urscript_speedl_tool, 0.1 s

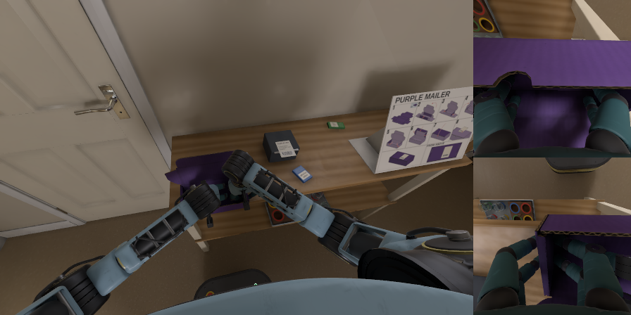R 25 608 297, 10 99 13, -98 12 -18, 8, tips 19 -16 129, 19 8 127, -19 8 127, -19 -16 129. L -106 600 292, -11 86 50, -98 0 -21, 108, tips 18 61 131, 19 -63 130, -19 -60 131, -19 60 131. Base. Head -12 53. Camera 1425, 0 80 61, 100 0 0

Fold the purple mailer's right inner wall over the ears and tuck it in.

speedl(in_tool([0.004, -0.001, -0.018, 0.00, 0.00, 0.00]), a=5) # right
rq_move(195) # right
set_thumb([0.000, -0.029, 0.001]) # right
set_index([0.000, 0.059, 0.011]) # right
set_middle([0.000, 0.051, 0.012]) # right
set_ring([0.000, -0.029, 0.001]) # right
speedl(in_tool([0.000, 0.000, 0.000, 0.00, 0.00, 0.00]), a=5) # left
rq_move(43) # left
set_thumb([0.000, 0.000, 0.000]) # left
set_index([0.000, 0.010, 0.001]) # left
set_middle([0.000, 0.000, 0.000]) # left
set_ring([0.000, 0.000, 0.000]) # left
set_base([0.000, 0.000, 0.00])
set_head([0.00, 0.00])
